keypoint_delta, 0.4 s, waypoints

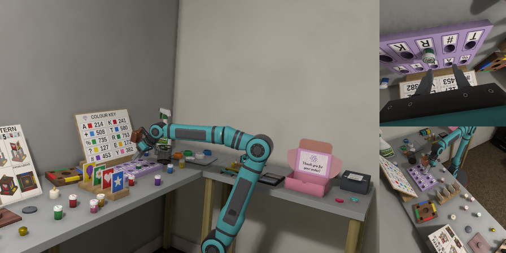R -264 566 1870, -55 79 26, -44 -1 -90, 46. Camera 1609, 1 19 98, 100 -7 0

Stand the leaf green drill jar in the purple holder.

R443456377481507469511507458
